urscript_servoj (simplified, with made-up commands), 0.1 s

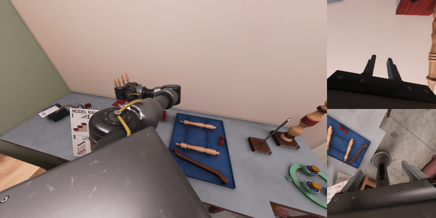R joints 139 14 -102 99 -84 47 172, 444 -107 565, 0 0 -100, 0 -100 0, 110. L joints 71 29 111 108 1 -105 66, 317 792 320, 81 51 -30, -47 86 20, 32. Torso joints 937. Base. Head 60 42. Camera 92 73 757, 37 64 -67, 87 -50 0
right: servoj([2.4326, 0.2481, -1.7796, 1.7319, -1.4668, 0.8259, 3.0079])
right: rq_move(0)
left: servoj([1.2342, 0.4982, 1.9427, 1.8791, 0.0097, -1.8355, 1.1550])
left: rq_move(181)
set_torso([0.937])
set_base([0.000, 0.000, 0.0000])
set_head([1.0475, 0.7389])

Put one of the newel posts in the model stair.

right: servoj([2.4318, 0.2474, -1.7807, 1.7303, -1.4666, 0.8256, 3.0066])
left: servoj([1.1407, 0.4131, 1.8994, 1.8134, -0.0092, -1.8228, 1.1834])
set_base([0.000, 0.000, 0.0003])
